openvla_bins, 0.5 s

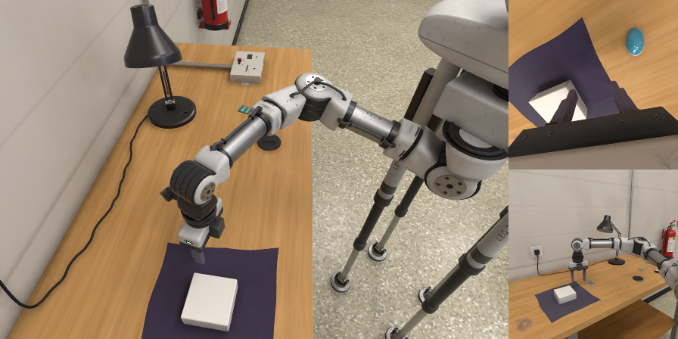R -108 173 760, 0 67 74, 34 -70 63, 61. Camera 755, 0 -67 -75

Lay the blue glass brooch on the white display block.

117 80 193 128 156 159 113
